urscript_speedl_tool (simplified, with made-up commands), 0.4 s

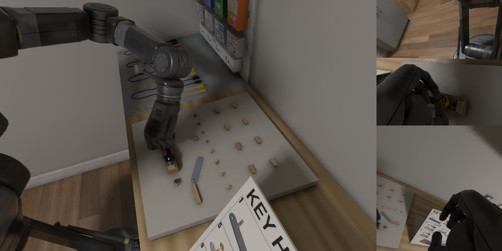R -176 -29 249, 0 100 0, 100 0 1, 11, tips 18 29 106, 17 65 108, 6 44 74, -10 40 66, -21 39 60. L -120 468 413, 7 99 12, 53 -14 84, 1, tips 17 -34 106, 19 -57 107, 6 -45 66, -10 -42 59, -22 -40 53. Base. Camera 533, -8 70 71, 99 12 0

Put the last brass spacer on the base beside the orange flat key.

right: speedl(in_tool([0.000, 0.000, 0.000, 0.00, 0.00, 0.00]), a=5)
right: rq_move(225)
right: set_thumb([0.000, 0.000, 0.000])
right: set_index([0.000, 0.000, 0.000])
right: set_middle([0.000, 0.000, 0.000])
right: set_ring([0.000, 0.000, 0.000])
right: set_little([0.000, 0.000, 0.000])
left: speedl(in_tool([0.001, -0.002, 0.008, 0.16, 0.01, 0.00]), a=5)
left: rq_move(255)
left: set_thumb([0.000, 0.000, 0.000])
left: set_index([0.000, 0.000, 0.000])
left: set_middle([0.000, 0.000, 0.000])
left: set_ring([0.000, 0.000, 0.000])
left: set_little([0.000, 0.000, 0.000])
set_base([0.000, 0.000, 0.000])
